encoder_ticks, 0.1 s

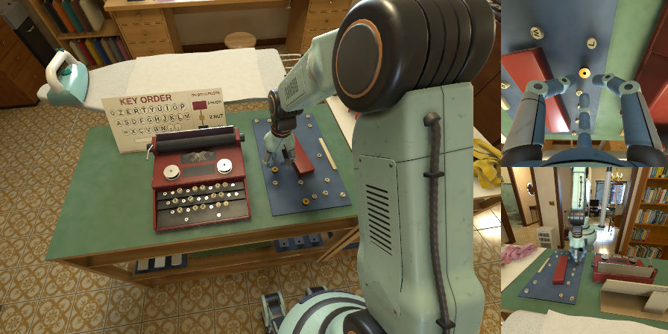R joints -6 31 104 -1 37 -56, 473 52 886, 0 0 -100, 46 89 0, 29, tips 0 -23 147, 19 11 146, -20 11 146. Torso joints 277. Base. Head -8 56. Camera 43 200 1515, 55 -8 -83, -14 -99 0
1980,2401,3236,2035,2468,1411,29,0,-23,147,19,11,146,-20,11,146,277,0,0,2048,1958,2687

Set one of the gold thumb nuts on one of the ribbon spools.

1981,2418,3239,2030,2447,1424,30,0,-23,147,20,12,147,-19,11,146,277,0,0,2048,1958,2686
